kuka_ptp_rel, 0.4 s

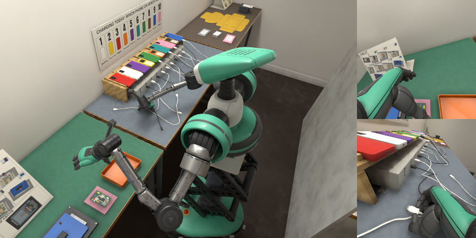R joints 72 19 -84 80 30 -108 161, 576 -125 -3, 43 -3 -90, -7 -100 -1, 7, tips 18 28 106, 19 57 109, 6 44 74, -10 41 66, -22 39 60. L joints 6 54 33 124 53 -96 36, 435 428 203, 7 -16 -98, -91 -42 0, 96, tips 15 12 123, 21 -106 124, 4 -106 125, -13 -107 122, -28 -104 102. Torso joints 228. Base. Camera -66 763 1014, 27 -64 -72, -89 -45 6

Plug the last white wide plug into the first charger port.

R: PTP_REL {A1 0.34, A2 0.37, A3 0.41, A4 0.99, A5 0.16, A6 -0.85, A7 -0.17}
R: GRIP(0.0)
R: SET_thumb({thumb_x 2.1, thumb_y 17.9, thumb_z -8.6})
R: SET_index({index_x 2.9, index_y -14.0, index_z -10.1})
R: SET_middle({middle_x 0.1, middle_y 0.0, middle_z -5.1})
R: SET_ring({ring_x 0.1, ring_y -0.2, ring_z -4.0})
R: SET_little({little_x 1.0, little_y 1.0, little_z -3.5})
L: PTP_REL {A1 -0.15, A2 -0.15, A3 0.30, A4 0.15, A5 0.03, A6 -0.10, A7 -0.11}
